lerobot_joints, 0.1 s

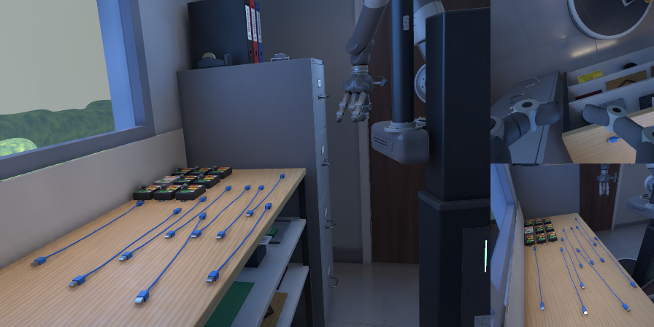R joints -40 13 -28 119 -152 -61 58, 472 121 202, -5 4 -100, -80 60 6, 24, tips 0 -25 158, 30 125 157, 0 22 160, -30 125 157. Torso joints 810. Base. Camera -1086 539 378, 98 2 -19, 0 -100 -9
{"j1.pos": -40.2, "j2.pos": 13.2, "j3.pos": -28.4, "j4.pos": 119.2, "j5.pos": -152.1, "j6.pos": -60.8, "j7.pos": 58.4, "grip.pos": 16, "thumb_x.pos": 0.0, "thumb_y.pos": -24.9, "thumb_z.pos": 158.0, "index_x.pos": 30.3, "index_y.pos": 124.7, "index_z.pos": 156.9, "middle_x.pos": 0.0, "middle_y.pos": 22.4, "middle_z.pos": 159.6, "ring_x.pos": -30.3, "ring_y.pos": 124.7, "ring_z.pos": 156.9, "t1.pos": 810.2, "forward.pos": 0.0, "left.pos": 0.0, "turn_left.pos": 0.0}

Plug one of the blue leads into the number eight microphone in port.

{"j1.pos": -40.3, "j2.pos": 13.1, "j3.pos": -28.4, "j4.pos": 119.3, "j5.pos": -152.2, "j6.pos": -60.8, "j7.pos": 58.5, "grip.pos": 16, "thumb_x.pos": 0.0, "thumb_y.pos": -24.9, "thumb_z.pos": 157.4, "index_x.pos": 30.3, "index_y.pos": 125.5, "index_z.pos": 156.6, "middle_x.pos": 0.0, "middle_y.pos": 22.6, "middle_z.pos": 159.7, "ring_x.pos": -30.3, "ring_y.pos": 125.5, "ring_z.pos": 156.6, "t1.pos": 810.2, "forward.pos": 22.6, "left.pos": 1.2, "turn_left.pos": 6.8}
